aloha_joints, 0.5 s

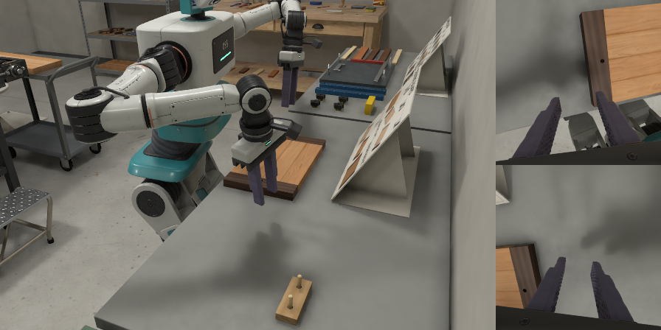R joints 104 91 -100 118 -79 86 -128, 354 -381 85, 6 20 -98, -41 -89 -20, 39. L joints 108 54 -98 133 -73 77 68, 317 142 117, -2 -20 -98, -15 -97 20, 54. Torso joints 331. Base. Camera 526 -1180 602, -23 85 -48, 97 25 -2
[1.892, 0.949, -1.703, 2.313, -1.280, 1.352, 1.184, 0.43, 1.823, 1.590, -1.742, 2.065, -1.387, 1.503, -2.233, 0.31, 0.331, 0.000, 0.000, 0.000]

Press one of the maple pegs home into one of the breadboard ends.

[2.044, 1.171, -1.652, 2.438, -1.144, 1.580, 1.119, 0.43, 1.779, 1.523, -1.702, 1.674, -1.463, 1.582, -2.321, 0.31, 0.330, 0.000, 0.000, 0.000]
